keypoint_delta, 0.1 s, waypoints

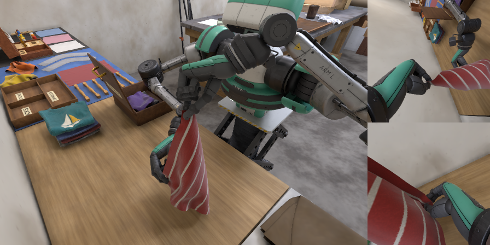R -42 497 357, 25 45 -86, -96 1 -27, 0, tips 16 43 122, 23 55 125, 7 53 124, -10 40 62, -21 40 56. L 10 263 354, -36 82 -44, 77 0 -64, 0, tips 7 -45 122, 17 -49 124, 6 -45 63, -10 -43 56, -22 -42 51. Base. Camera 641, 0 63 78, 100 0 0

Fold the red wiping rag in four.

R501499499498501500498501500t503525487i497486494m499489494r500500498l500501499 L501500499t509492498i501508497m500501501r500500500l501502502 B500500500
